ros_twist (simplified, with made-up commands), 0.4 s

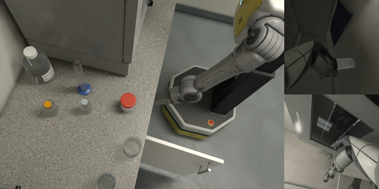R 416 37 728, -21 97 10, 97 22 -14, 104, tips 9 -10 133, 25 112 135, 7 113 135, -11 113 131. L 681 283 91, 67 16 -73, -29 96 -5, 29, tips 13 -17 134, 16 -78 135, 7 -47 80, -11 -43 71. Camera 459 842 1455, 0 -39 -92, -97 -22 10

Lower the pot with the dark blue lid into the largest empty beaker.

right_twist: {linear: {x: 0.000, y: 0.000, z: 0.000}, angular: {x: 0.00, y: 0.00, z: 0.00}}
right_gripper: {position: 0.104}
right_thumb: {thumb_x: 0.000, thumb_y: 0.000, thumb_z: 0.000}
right_index: {index_x: 0.000, index_y: 0.000, index_z: 0.000}
right_middle: {middle_x: 0.000, middle_y: 0.000, middle_z: 0.000}
right_ring: {ring_x: 0.000, ring_y: 0.000, ring_z: 0.000}
left_twist: {linear: {x: 0.000, y: 0.000, z: 0.000}, angular: {x: 0.00, y: 0.00, z: 0.00}}
left_gripper: {position: 0.012}
left_thumb: {thumb_x: -0.002, thumb_y: -0.025, thumb_z: -0.005}
left_index: {index_x: 0.002, index_y: 0.021, index_z: -0.005}
left_middle: {middle_x: -0.001, middle_y: 0.001, middle_z: -0.009}
left_ring: {ring_x: 0.000, ring_y: 0.000, ring_z: -0.008}
